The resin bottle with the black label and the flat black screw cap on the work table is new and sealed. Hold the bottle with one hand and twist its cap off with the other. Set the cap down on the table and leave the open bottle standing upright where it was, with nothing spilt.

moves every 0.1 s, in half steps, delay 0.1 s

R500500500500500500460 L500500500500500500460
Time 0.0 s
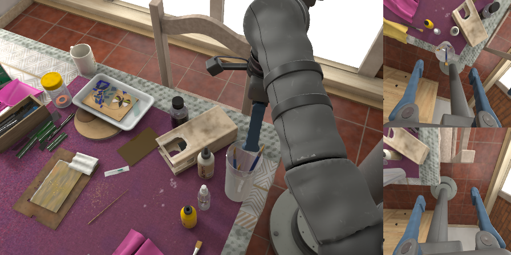C556 R562653425500600500524500597124e600603498 L528646351500600500524500597124e544598271

R490506498500500500460 L499500499500500500460
R476516492500500500460 L499500496500500500460
R448532482501502501500 L496500490
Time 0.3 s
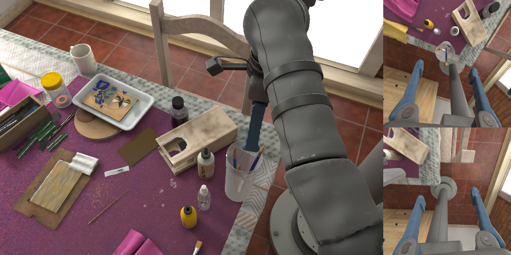C556 R562653425500600500524500597124e600603498 L528646351500600500524500597124e544598271

R419550474505504506462 L495500486500500500460
R394566467512510516500 L495500480500500500460
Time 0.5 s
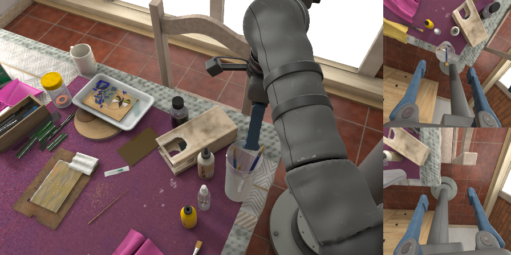C556 R560654424500600500524500597108e598604497 L528646350500600500524500597113e544598270

R378576465521518532500 L493500477500500500472
R369580463529526547500e427522420 L493500474
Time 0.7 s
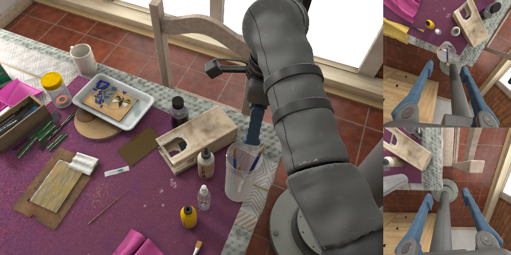C556 R551660421498600502526498597081e593605492 L527646349500600500524500597064e545598269

R364580461533532560500e425522409 L491500476
R363578460534534567500e425510395 L491500476
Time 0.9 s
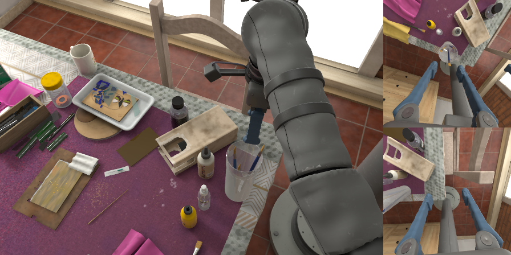C556 R541666419488599510533494594081e587606486 L527646347500600500524500597054e546598267

R363576460532534571500e429484375 L491500476
R363576460529530571500e433468358 L494500476
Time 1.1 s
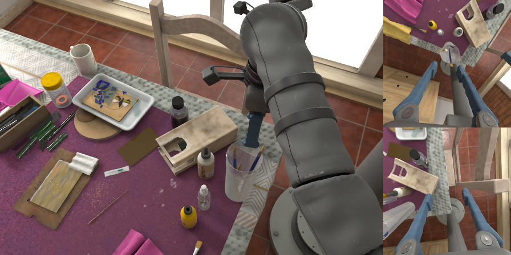C556 R530673416473594521543492590081e581608478 L526646345500600500524500597054e547599266

R363576460525526566500e439468342 L493500474
R364578461517518552500e449486343 L493500474
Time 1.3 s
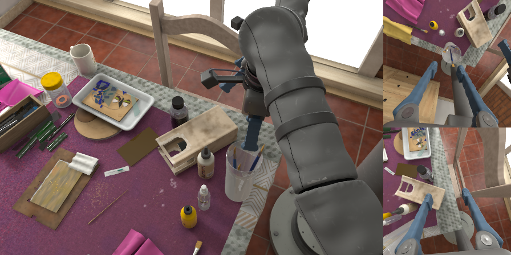C556 R519679412459585533553493585081e575606467 L525646343500600500524500597054e547599264

R369580463508510533500e459522367 L491500476
R381582471 L493500477
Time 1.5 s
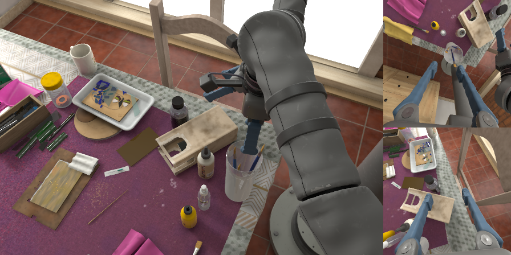C556 R508686409449575541559496581081e570604453 L525646341500600500524500597054e548599263

R402582479 L494500481
R428572490 L496500484
